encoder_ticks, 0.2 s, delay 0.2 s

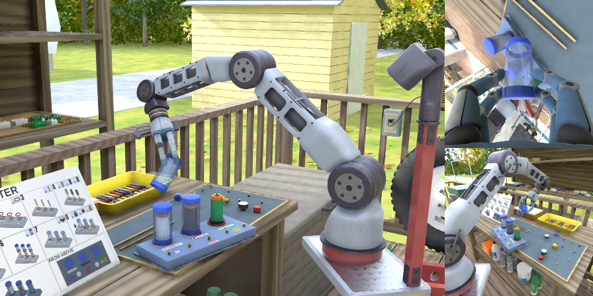R joints 43 44 67 19 102 52, 771 -317 226, -18 59 -78, -16 -80 -57, 43, tips 19 -29 146, 18 30 146, -18 29 146, -18 -29 146. Torso joints 319. Base. Camera 914 1265 670, -18 -95 -24, -98 18 1
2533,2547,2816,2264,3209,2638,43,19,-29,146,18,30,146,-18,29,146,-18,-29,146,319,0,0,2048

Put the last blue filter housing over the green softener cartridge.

2526,2454,2987,2150,3204,2949,28,19,-6,138,18,-3,134,-18,-3,134,-18,3,133,319,0,0,2048
